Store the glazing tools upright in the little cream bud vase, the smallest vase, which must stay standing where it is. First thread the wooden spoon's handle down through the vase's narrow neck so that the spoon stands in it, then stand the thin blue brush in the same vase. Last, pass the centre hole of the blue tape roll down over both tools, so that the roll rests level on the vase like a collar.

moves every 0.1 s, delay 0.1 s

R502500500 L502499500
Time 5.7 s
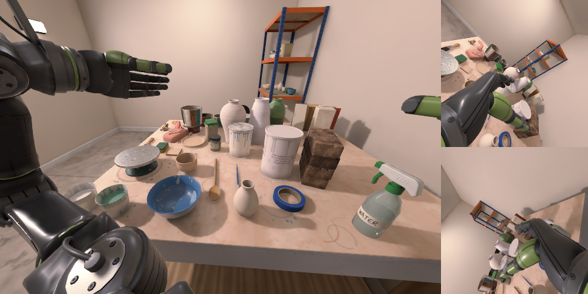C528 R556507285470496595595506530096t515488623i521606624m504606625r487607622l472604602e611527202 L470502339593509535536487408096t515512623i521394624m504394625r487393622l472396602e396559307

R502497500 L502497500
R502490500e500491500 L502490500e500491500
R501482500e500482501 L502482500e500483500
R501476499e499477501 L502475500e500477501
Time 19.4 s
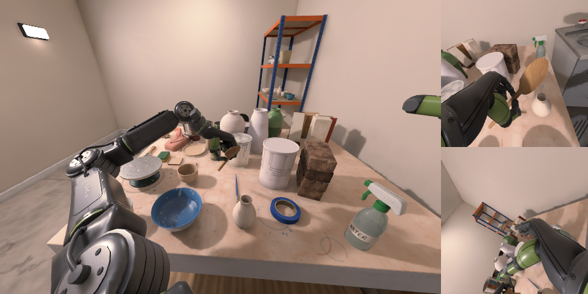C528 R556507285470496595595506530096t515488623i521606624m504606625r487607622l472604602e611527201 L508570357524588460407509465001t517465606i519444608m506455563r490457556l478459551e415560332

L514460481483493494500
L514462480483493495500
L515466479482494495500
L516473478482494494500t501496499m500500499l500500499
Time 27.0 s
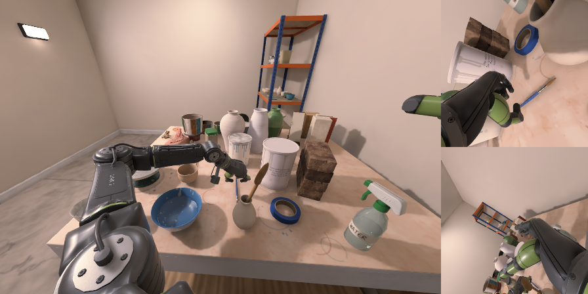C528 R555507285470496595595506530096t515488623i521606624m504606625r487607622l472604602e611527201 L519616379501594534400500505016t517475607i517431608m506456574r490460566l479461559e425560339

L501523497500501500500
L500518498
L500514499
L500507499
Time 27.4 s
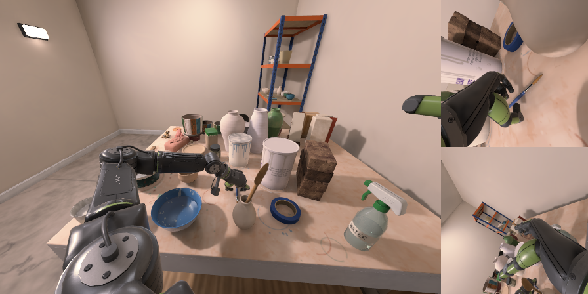C528 R555507285470496595595506530096t515488623i521606624m504606625r487607622l472604602e610527201 L519627379502594534400500506016t517475607i517431608m506456574r490460566l479461559e426562340

hold
hold
hold
L500499499
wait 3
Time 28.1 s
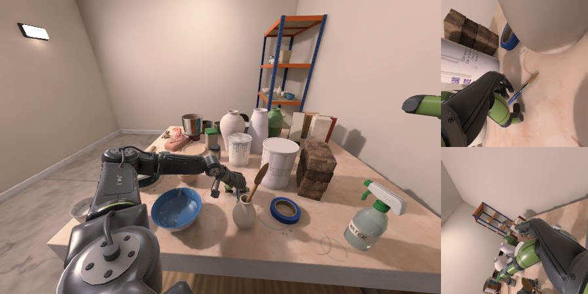C528 R555507285470496595595506530096t515488623i521606624m504606625r487607622l472604602e611527201 L519630379502594534400500506016t517475607i517431608m506456574r490460566l479461559e427562340

L501499499
L502501501
L502503501
L501504500
L500499499
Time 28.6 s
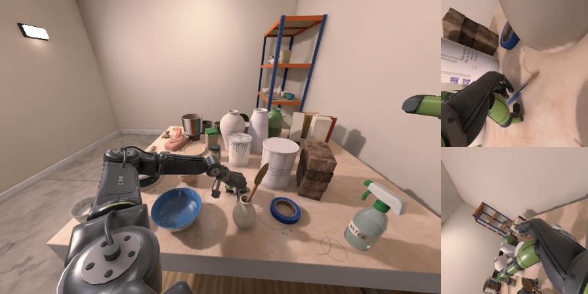C528 R555507285470496595595506530096t515488623i521606624m504606625r487607622l472604602e611527201 L520631379502594534400500506016t517475607i517432607m506456574r490460566l479461559e428562341

hold
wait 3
Li500499501
Lt500496500i500503501
Lt500495500i500505501
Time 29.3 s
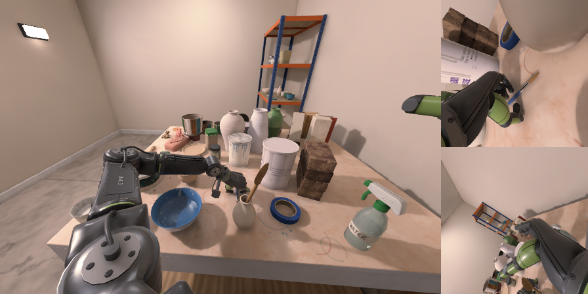C528 R555507285470496595595506530096t515488623i521606624m504606625r487607622l472604602e611527201 L520630379502594534400500506016t517475607i517432608m506456574r490460566l479461559e428562341

hold
Lt500497500i501505500
Li501506500
Lt500498500
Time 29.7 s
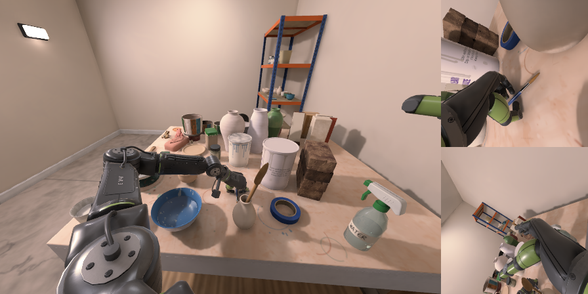C528 R555507285470496595595506530096t515488623i521606624m504606625r487607622l472604602e610527201 L520630379502594534400500506008t517470607i518437608m507456574r490460566l479461559e428562341

Lt500498500i500505500
L500500499t500497500i500505500
Lt500497499i500505500
Lt500496499i500505500
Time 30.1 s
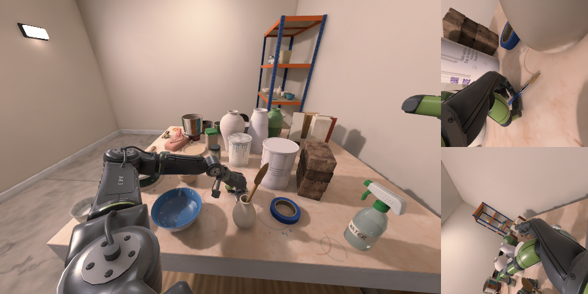C528 R555507285470496595595506530096t515488623i521606624m504606625r487607622l472604602e610527202 L520630379502594534400500506002t517467607i519443608m507456574r490460566l479461559e428562341

Li500505500
L499501499t500500499i500501499
Lt501498498i501503498m500500497r500500497l500500498
L499501500
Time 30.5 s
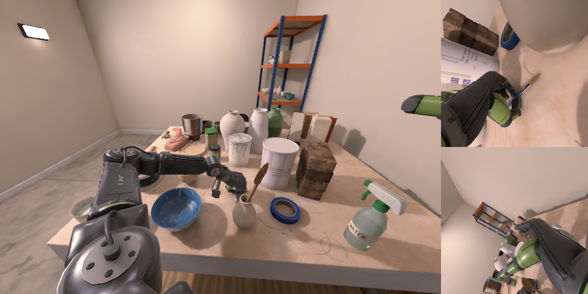C528 R555507285470496595595506530096t515488623i521606624m504606625r487607622l472604602e610527202 L520630379502594534400500506000t517466606i519445608m507456574r490460566l479461559e428562341

Lt501496499i501504499m500500497r500500497l501500497
Lm500500497r500500497
Lm500500497r500500497l501499498
Lm500500497r500500497l500500498
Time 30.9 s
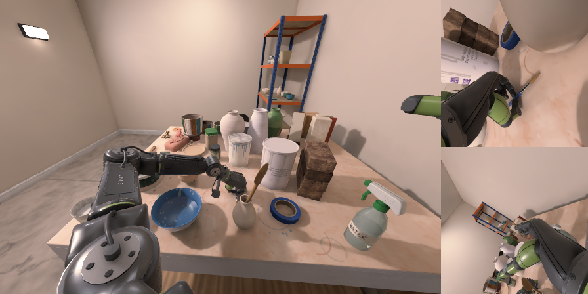C528 R555507285470496595595506530096t515488623i521606624m504606625r487607622l472604602e610527202 L520630379502594534400500506000t518465606i519446608m507456570r490460562l479461556e428562341

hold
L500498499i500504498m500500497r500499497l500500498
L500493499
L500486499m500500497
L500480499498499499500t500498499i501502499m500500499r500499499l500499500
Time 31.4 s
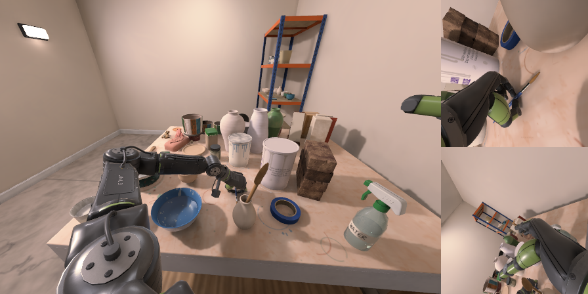C528 R555507285470496595595506530096t515488623i521606624m504606625r487607622l472604602e610527202 L519630379502594534400500506000t518466607i519446608m507456566r490459559l479460553e427562340

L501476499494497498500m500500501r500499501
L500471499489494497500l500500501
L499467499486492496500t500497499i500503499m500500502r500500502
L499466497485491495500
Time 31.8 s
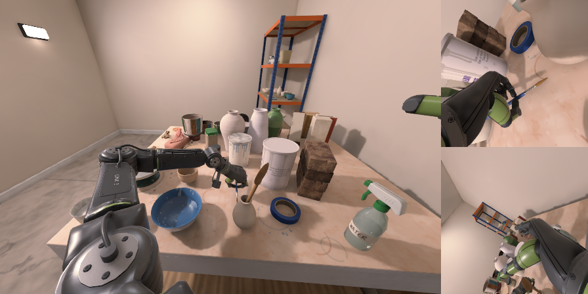C528 R555507285470496595595506530096t515488623i521606624m504606625r487607622l472604602e611527201 L520620379503597526400503501000t518466607i519446608m507456566r490458559l478459553e426561340

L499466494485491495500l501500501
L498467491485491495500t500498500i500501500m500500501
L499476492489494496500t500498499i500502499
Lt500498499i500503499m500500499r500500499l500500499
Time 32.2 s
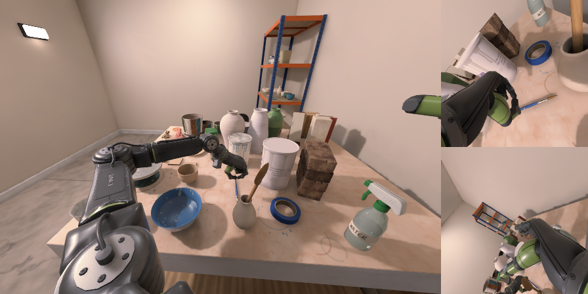C528 R556507285470496595595506530096t515488623i521606624m504606625r487607622l472604602e611527201 L519606376508600504401508486000t518463606i519448607m507456567r490458560l479460555e424559339

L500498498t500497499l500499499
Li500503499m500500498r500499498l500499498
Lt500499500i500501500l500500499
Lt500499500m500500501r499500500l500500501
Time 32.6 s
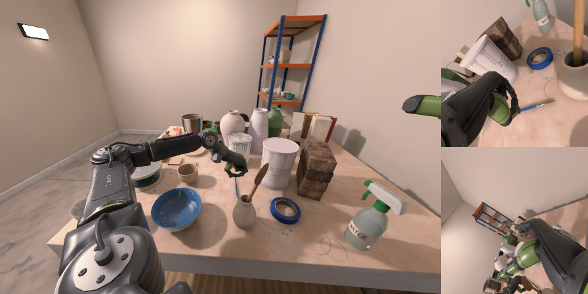C528 R556507285470496595595506530096t515488623i521606624m504606625r487607622l472604602e611527201 L519604375509600500402509484000t518461606i519450607m507456566r490458559l479459553e424559338

Lr500501501
L500504499503501501500t500502500i500497500m500500502r500500502l500500502
L500510500506503502500t499508501i498488501m499500505r500502503
L501518501511505503500t499513501i498484500m499500505r500502504l501502504
L501525502514507505500t500512501i498484500m500500505r500502504
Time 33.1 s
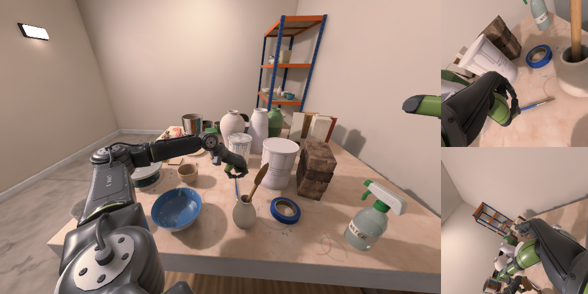C528 R555507285470496595595506530096t515488623i521606624m504606625r487607622l472604602e611527201 L519606375508600504401509486000t517464606i519446608m507456568r490459561l478459555e424559338

L501528502516508506500t500508501l501501504
L500528502516508505500t500503500m500500502r500500502l500500502
L500527501513506504500
L500524501509504503500r500499501
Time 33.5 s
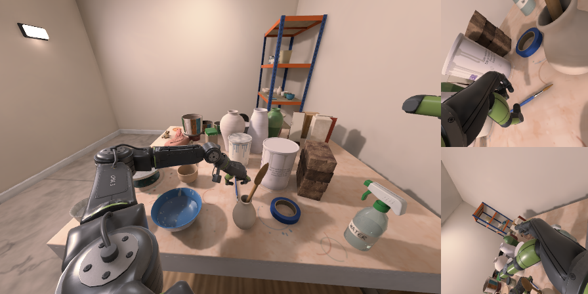C528 R556507285470496595595506530096t515488623i521606624m504606625r487607622l472604602e610527201 L519618378502597525400503499018t517476607i517430608m507456573r490461565l479461559e425561339

L500521500505503502500
L500518499
L500511499501500500500
hold
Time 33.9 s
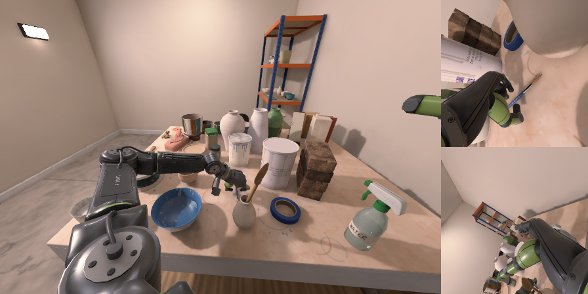C528 R555507285470496595595506530096t515488623i521606624m504606625r487607622l472604602e610527201 L519628378501594534400500503018t517476607i517430608m506456574r490460566l479461559e426562340

hold
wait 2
L501499500
L501500501
L502502501
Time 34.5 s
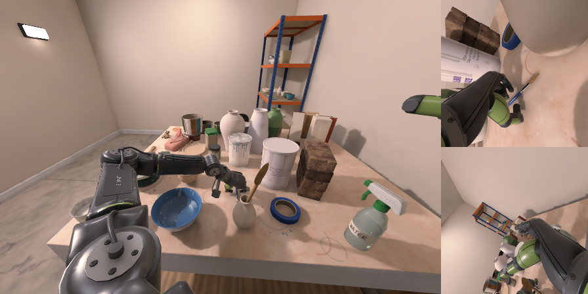C528 R555507285470496595595506530096t515488623i521606624m504606625r487607622l472604602e611527201 L519629379501594534400500503018t517476607i517430608m506456574r490460566l479461559e427562340

L501503501
L501504500
L500504499
L500499499
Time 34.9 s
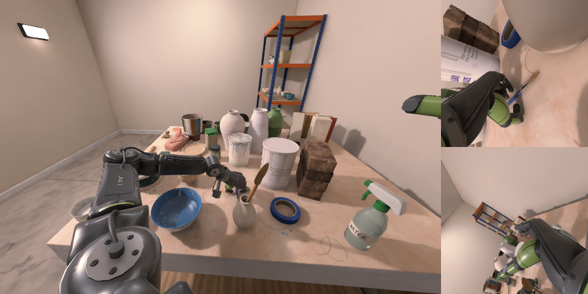C528 R555507285470496595595506530096t515488623i521606624m504606625r487607622l472604602e610527201 L520631379501594534400500503018t517476607i517430607m506456574r490460566l479461559e428563340

hold
hold
L500499499
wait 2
Lt501497500i500502501
Lt501495500i501504501
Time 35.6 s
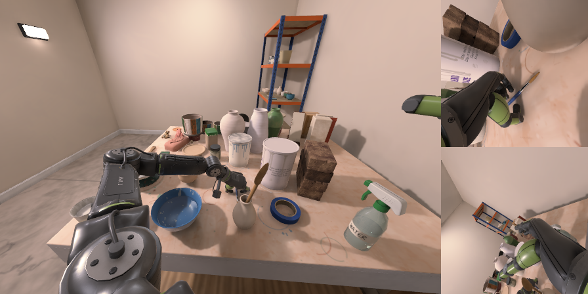C528 R555507285470496595595506530096t515488623i521606624m504606625r487607622l472604602e611527201 L520631379501594534400500503018t517476607i517430607m506456574r490460566l479461559e428563341

Li501505501
L499500499i500505500
Li500505500
Lt500499500i500505500
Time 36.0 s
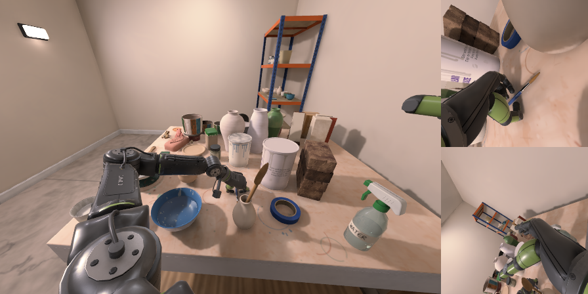C528 R555507285470496595595506530096t515488623i521606624m504606625r487607622l472604602e610527201 L520630380501594534400500503011t518471607i518435608m506456574r490460566l479461559e427563341

L500500499t500503500i501505500
Li501505500
Li501505500
Li500505501
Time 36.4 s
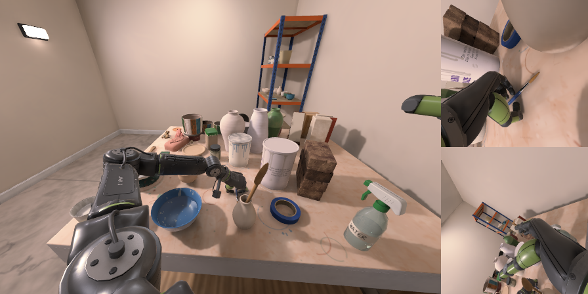C528 R555507285470496595595506530096t515488623i521606624m504606625r487607622l472604602e610527202 L519630380501594534400500503010t518473607i518440608m506456574r490460566l479461559e427563341

L500501499i500504501
Li500505501
Li501505500
L499501499t500498499i500501499
